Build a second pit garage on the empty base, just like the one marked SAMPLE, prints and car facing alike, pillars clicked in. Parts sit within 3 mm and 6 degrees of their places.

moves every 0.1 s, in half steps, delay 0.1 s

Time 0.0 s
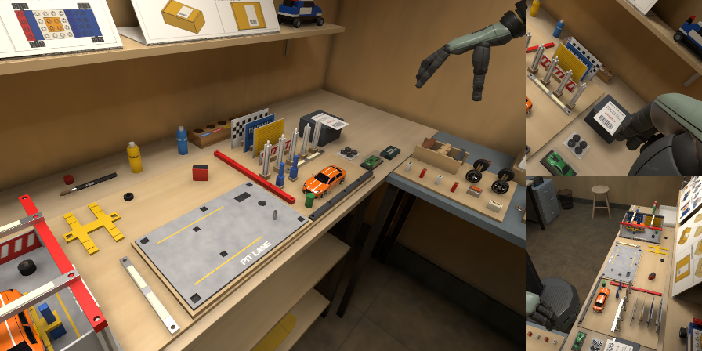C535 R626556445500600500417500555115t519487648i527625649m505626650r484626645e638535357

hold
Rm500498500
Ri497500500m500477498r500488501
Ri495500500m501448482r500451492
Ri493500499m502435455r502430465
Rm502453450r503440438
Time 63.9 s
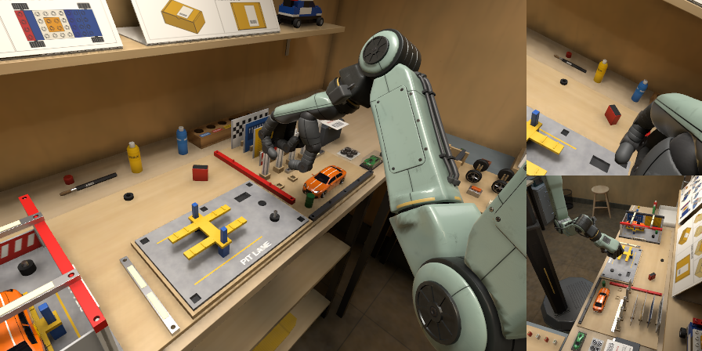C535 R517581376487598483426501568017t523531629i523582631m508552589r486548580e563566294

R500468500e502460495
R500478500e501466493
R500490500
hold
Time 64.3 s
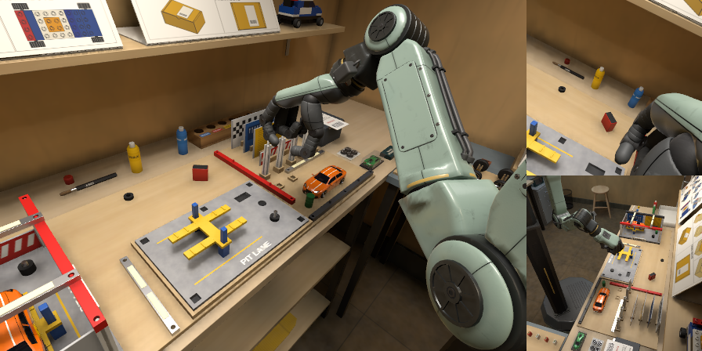C535 R517574376487598483426501568017t523531629i523582631m508552589r486548580e563557293

hold
hold
hold
R480502501
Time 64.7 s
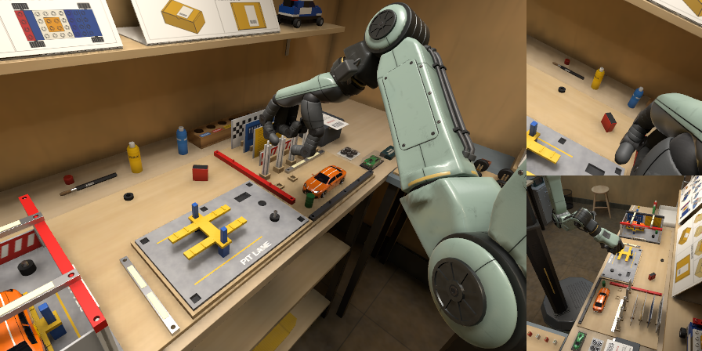C535 R517574376487598483426501568017t523531629i523582631m508552589r486548580e563557293

R460510504
R438522510502500499500
R421534511
R410540512502500499500
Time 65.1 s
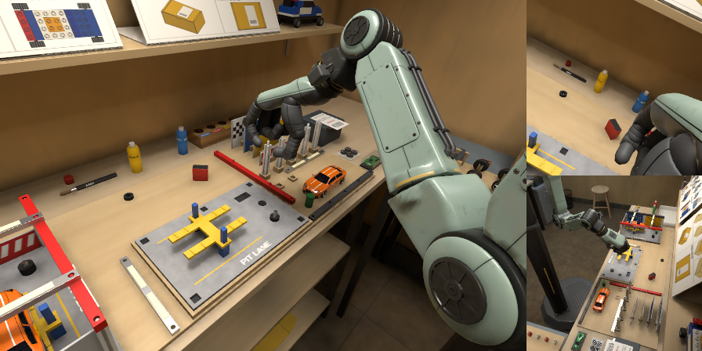C535 R509576377487598484426502568017t523531629i523582631m508552589r486548580e563557294

R406542512504500500500
R404544513
R404544513504500500500
R407544514
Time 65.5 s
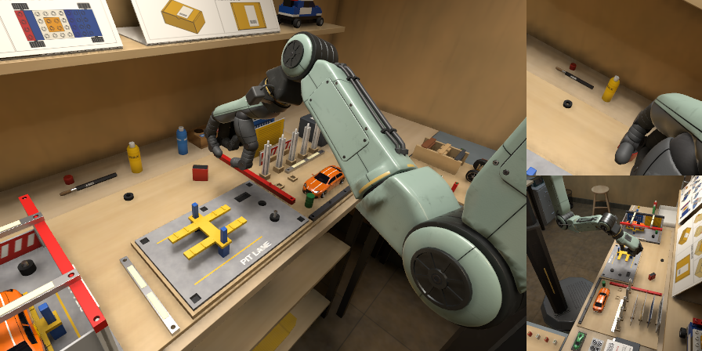C535 R486587380489598485426502567017t523531629i523582631m508552589r486548580e559557299

R405544515
R404544513504502503500
R404544513505502502500
R406544512504500500500
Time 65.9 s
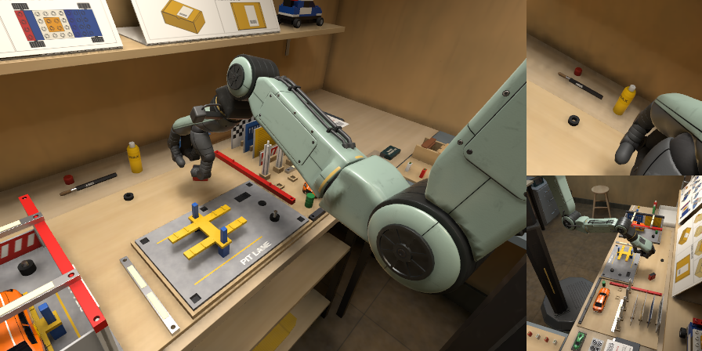C535 R465597383489598486426501567017t523531629i523582631m508552589r486548580e551555307

R405542515504500500500
R405542515
R407544514
R413542513504500500500
